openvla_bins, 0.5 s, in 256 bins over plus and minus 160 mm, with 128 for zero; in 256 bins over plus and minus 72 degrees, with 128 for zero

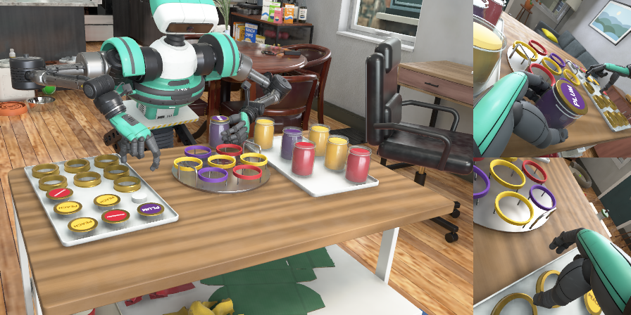R -260 11 1321, -4 93 37, 93 18 -34, 79, tips 15 -1 125, 23 93 126, 6 94 125, -10 41 66, -21 39 60. L -56 -86 1616, -86 36 -37, -49 -34 80, 59, tips 15 -11 124, 21 -84 125, 4 -85 125, -13 -85 122, -28 -81 109. Base. Camera 580, 6 -93 -37

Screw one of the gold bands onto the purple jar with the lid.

111 140 107 128 127 128 209 128 128 128 128 128 128 128 128 128 128 128 128 128 128 128 128 128 128 128 128 128 117 128 128 128 128 128 128 128 128 128 128 128 128 128 128 128 128 128 128
